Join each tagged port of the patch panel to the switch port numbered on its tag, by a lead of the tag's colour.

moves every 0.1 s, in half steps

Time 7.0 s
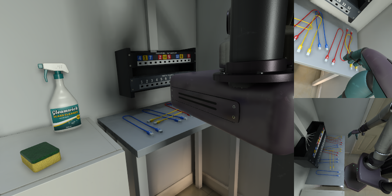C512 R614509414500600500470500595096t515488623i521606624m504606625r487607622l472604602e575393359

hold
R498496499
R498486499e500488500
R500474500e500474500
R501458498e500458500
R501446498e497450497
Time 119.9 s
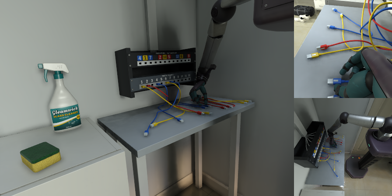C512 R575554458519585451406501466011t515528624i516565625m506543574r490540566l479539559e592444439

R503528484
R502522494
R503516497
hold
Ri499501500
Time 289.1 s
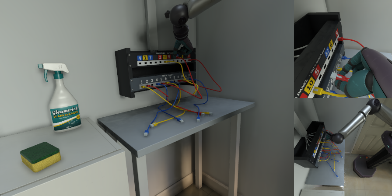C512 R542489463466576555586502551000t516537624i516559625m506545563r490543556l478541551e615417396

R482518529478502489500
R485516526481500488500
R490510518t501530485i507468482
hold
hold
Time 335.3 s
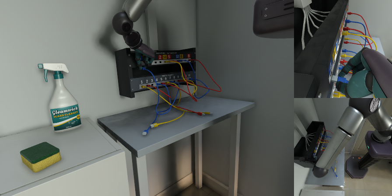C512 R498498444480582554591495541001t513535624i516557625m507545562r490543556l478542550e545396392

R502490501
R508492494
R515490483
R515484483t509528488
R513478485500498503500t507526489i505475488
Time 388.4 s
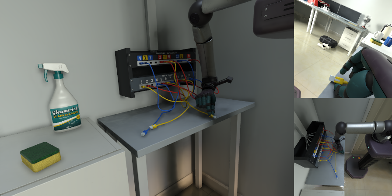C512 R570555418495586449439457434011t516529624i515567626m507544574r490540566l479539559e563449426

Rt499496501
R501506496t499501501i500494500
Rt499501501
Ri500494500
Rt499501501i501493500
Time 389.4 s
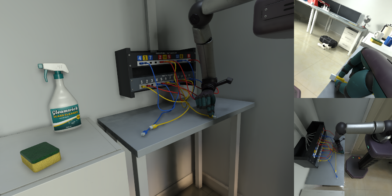C512 R570556418495586449439457434000t517536624i516557625m507544571r490540563l479539557e563450426

R501496498r500501498l500501498
R503488500
R502482501t500505498
R503476503t500505498
R503476503t500502499i501497499
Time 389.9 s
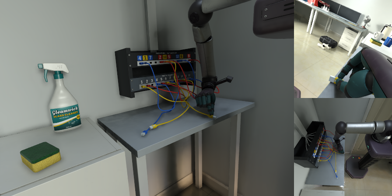C512 R570554418495586449439457434000t516540622i517553624m507544569r490541561l478540555e562448426

R502478504t500501500i501496499
Rt500502500i501495499m500500499r500500499
Rt499499502i499501502m499499505r500499505l500499504
R501496498i499501502
Rt499501501i500499501
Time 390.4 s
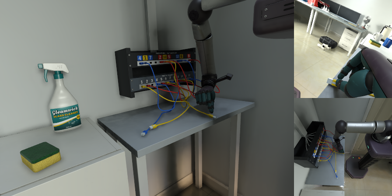C512 R570551418495586449439457434000t515539624i516553626m506543573r490540565l478539558e562446426

Rt500504500i501496499
Ri501497500
Rt500508497i501492497m500500499r500500499l501500499
Rt500504498i500495498m501500497r500500497l501500497
R500496503t500503499i500495499r500500498l501500498
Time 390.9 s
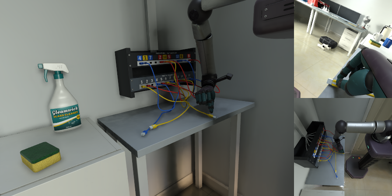C512 R570551418495586449439457434000t515540624i517551625m506543573r490540565l479539558e562445426

R499492513t500498500i500502500m500500499
R498486520t500492500i499510500m500500502r500500501l500500502
R499484526t500489500i498513500r500500502
R499486523
Rl500500501
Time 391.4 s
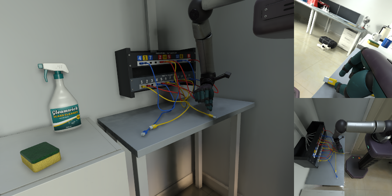C512 R570549422495586449439457434007t515531624i515563625m506543574r490540566l479539559e563445427

Ri500503500
hold
Ri500501500
hold
Rt500497500i500502500
R502506486499500502500
R502516470497500503500i500502500
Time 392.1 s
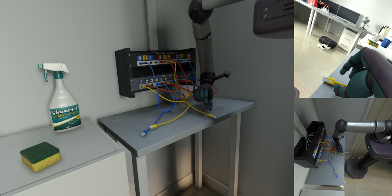C512 R570549422495586449439457434013t515526624i515567625m506543574r490540566l479539559e563444427

R500524463
R502530467497500503500
R500530479
R502528489
R501518496
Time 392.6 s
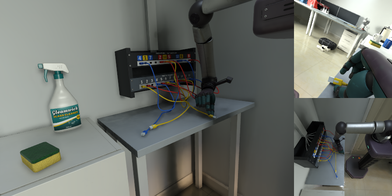C512 R570554417494585448439455434014t515526624i515567625m506543574r490540566l479539559e563449426

hold
hold
hold
R500508497t500497501
R500510497t500502501i500495500
R501510496
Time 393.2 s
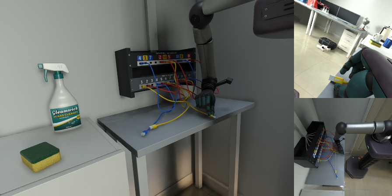C512 R570555417494585448439455434009t516530624i515566626m506543574r490540566l479539559e563450427

R501508496t499501501i500495500
Rt498500501i500495500
Rt498500501i500495500
Rt498498500i500496499
Rt499502499i501492497m500500499r500500498l500500499
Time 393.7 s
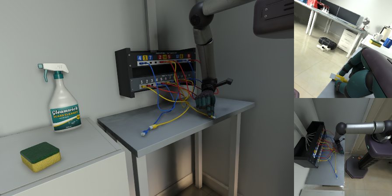C512 R570556417494585448439455434001t517536624i515561626m507543574r490540566l479539559e563450427

R501498498m500500497r500500497l500500498
R500490500t499505499i501491498l500500497
R502482501i501494499m500500497r500501498
R503476503t500506499r500501498
R503476503
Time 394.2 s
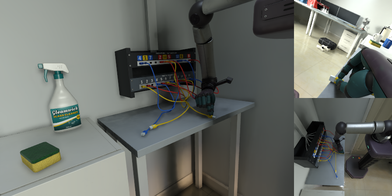C512 R570554417494585448439455434000t516539623i517554624m507543570r490541563l478539557e563449426

R503478503t500502500i501497499m500500499l501501499
Rt500503499i501495498m500500498r499500499
Rt499499502i500500502m500500504r500499504l500500504
R500496500t499500502l500499504
Ri499499501
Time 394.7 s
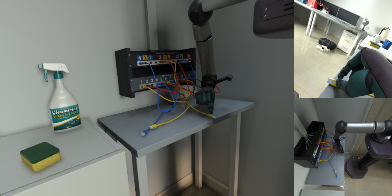C512 R570551418494585448439455434000t515539624i517554626m507543572r490540565l479539559e563447427

Rt500503500i500497499
R501500498t500508497i501490497m500500499r500500499l500500499
Rt501515494i503484494m500500497r500500497l500500497
Rt501515494i503483494l501500497
R503504497t501506498i501493498m500500497r500500497l501501497
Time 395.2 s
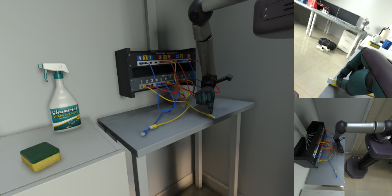C512 R570551418494585448439455434000t515542624i518551626m507543571r491540563l479539557e563447426

R501514496t500503499i499496499m500500497r500500497l501501497
R502522494i500496499m500500497
R501528493m500500497r499501498l500501498
R501526493t501503499i501497499m500500499r499501500l500501500
Rt500498499i499504500m500500502r500500502l500500502
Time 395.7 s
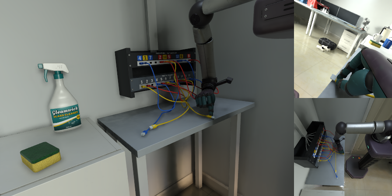C512 R570555417493585447439455435000t515540624i517552626m507543567r490541560l479541554e563450427

Rt500491500i498512501m500500506r500500504l500500502
Rt500487501i498513500m500500506r500500504l501498503
Rt500489501i498513499r500501503l501498503
Rt500489501i499510496r500500502l500499503
Rt500488502i500505498r500500502
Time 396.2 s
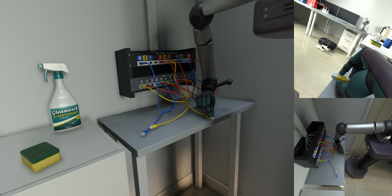C512 R570556417493585448439455435003t515536623i515566625m507543574r490541565l479539559e563451426

Rt500487502i500500499
R503496505t500486502i500498501
R502480515t500485503
R500466527t499485503
R501458533t498488502
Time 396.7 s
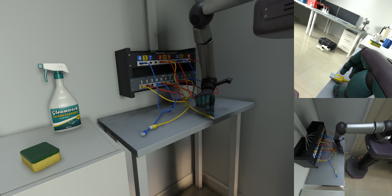C512 R570554418494585448439455434013t516527624i515566625m507543574r490541566l479539559e564449427

R499460528t499499500
R500472518t500507499i500499500
Rt500508499
Rt500506499
Rt500503500
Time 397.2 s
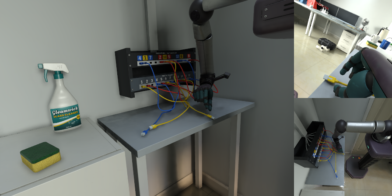C512 R569549423494585448439455434013t515527624i515565625m507543574r490541566l479539559e564446427

hold
hold
hold
hold
hold
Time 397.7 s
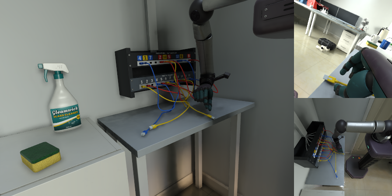C512 R569549423494585448439455434011t515528625i515565625m507543574r490541566l479539559e564446427

R504480511
R506456524
R508430539503502500500
R511414542506504500500e515422508
R517410523520512496500e513384501
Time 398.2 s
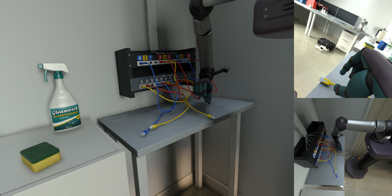C512 R570540428493586449439456434011t515528625i515565625m507543574r490541566l479539559e565439428

R521414494535518494500
R509442460553524485500
R490476435564526476500
R471514427569522467500
R464542431566518462500
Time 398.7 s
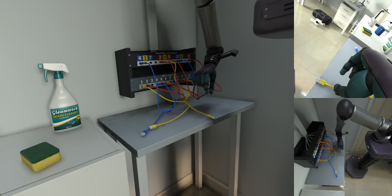C512 R570531423498598482426486434011t515528625i515565625m507543574r490541566l479539559e558411418

R473560446550514464500
R486570464534508474500
R500568482
R505560491508502494500
R505538497
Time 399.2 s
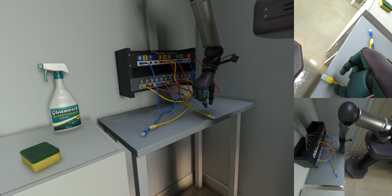C512 R567544417514599505422514439011t515528625i515565625m507543574r490541566l479539559e547412408

R504520498
hold
hold
hold
hold
R504516495500504497500i500501500
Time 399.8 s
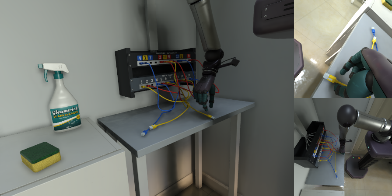C512 R567547417514599506422515440011t515528625i515565625m507543574r490541566l479539559e547414409

R505532491501508496500
R505544488501508496500
R505542491501506496500
R502534494
R503526497
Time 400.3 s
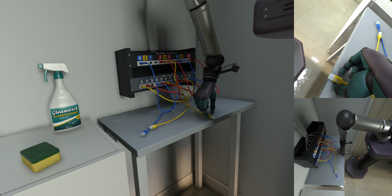C512 R568554415517598505420517443012t515528625i515566625m507543574r490541566l479539559e546420410

R501516498
hold
hold
hold
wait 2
Rt500506500i500496500
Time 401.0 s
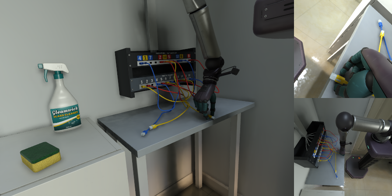C512 R568556415518598505420517443011t515528625i515566625m507543574r490541566l479539559e546422411

hold
Ri500496500
Rt500505500i500496500
Rt500505500i500496500
Rt500505500i501495500
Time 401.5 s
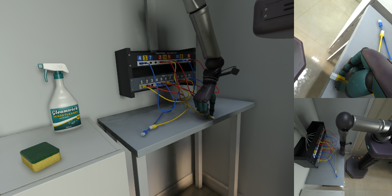C512 R568556415518598505420517443001t515536625i515560626m507543574r490541566l479539559e546422411

Rt500504499i500497499
Rt501510496i502490497m500500498r500500498l500500498
Rt502517493i503484494m500500497r500500497l501500497
Rt502518492i503483493m500500497
Rt502519493i503483493m500500497r500500497l501501497
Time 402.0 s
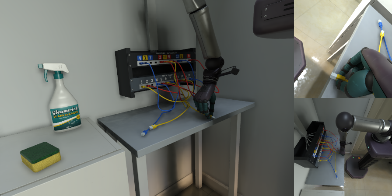C512 R568556415518598505420517443000t515538624i516558625m507544571r490540563l479539557e546422411

R503494500t502518493m500500497r500500497
R501486498m500500497l500500498
R501478498m500500497r500500497l500500498
R501476498
R501476498t503518493m500500497r500500497l500501498
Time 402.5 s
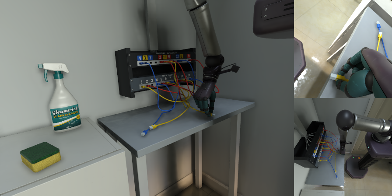C512 R568553415517598505420517443000t515538624i518557625m507544567r490540559l479540553e546420410

R500478500
R500484500
Rt504518493m500501498r499501498l500501499
hold
hold
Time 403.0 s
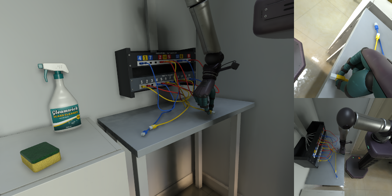C512 R567550415517598505420517443000t515538624i518557625m507545563r490541557l478541552e546417409

Rm500501499r500502499l500501499
hold
hold
R513506482
R523516465
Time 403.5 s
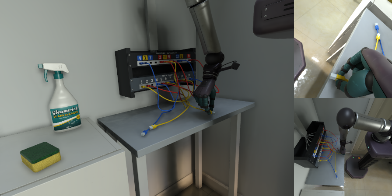C512 R568551414518598505420517443000t515538624i518557625m507545563r490543556l478542551e546417409

R535528445e498532509
R540536439t505518493
R535544445
R524544460
R516532476
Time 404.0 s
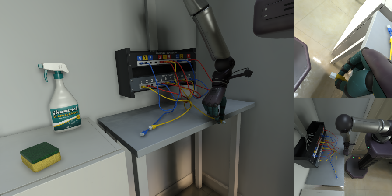C512 R574559404518598505420517443000t517538624i518557625m507545563r490543556l478542551e546425411

Rt503514495i501488495
Rt501505499i500496499
Rt500499500i500501500
R503500500t500497500i500503500
Rt500495500i500505500
